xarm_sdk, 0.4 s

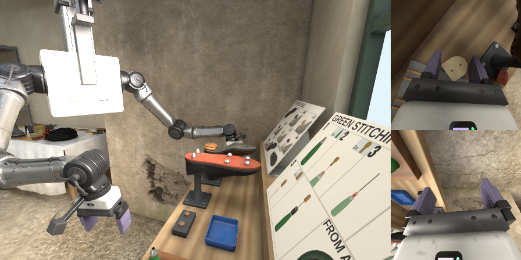R 576 -95 101, 2 14 -99, -79 -61 -10, 94. L 534 555 87, 60 -34 -72, -49 -87 0, 57. Base. Camera 1036 -186 456, -73 64 -23, 66 75 0
right.set_servo_cartesian([575.6, -94.8, 101.4, -174.1, 6.0, -51.7])
right.set_gripper_position(850)
left.set_servo_cartesian([534.2, 555.0, 87.3, -179.9, -43.7, -29.8])
left.set_gripper_position(516)
base.move(0.0, 0.0, 0.0)

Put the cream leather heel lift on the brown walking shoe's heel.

right.set_servo_cartesian([575.7, -94.5, 101.6, -174.1, 6.0, -51.7])
left.set_servo_cartesian([510.5, 531.3, 148.7, -180.0, -43.8, -47.2])
left.set_gripper_position(429)
base.move(-0.2, -0.1, 0.0)
